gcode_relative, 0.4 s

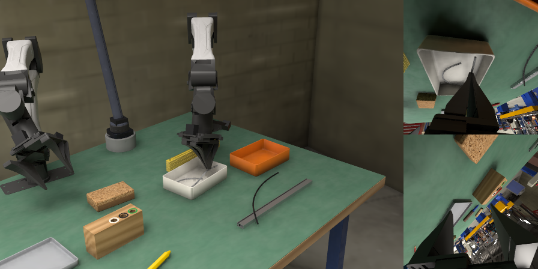R 297 -312 115, 71 11 -70, 37 78 50, 75. L 373 88 52, 22 -29 -93, 96 24 16, 2. Camera 1314 -604 649, -75 53 -40, 59 81 -2

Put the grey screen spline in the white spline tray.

T2 G91 G1 X1.6 Y-3.2 Z-31.3 A-0.3 B0.0 C0.5 S0.0
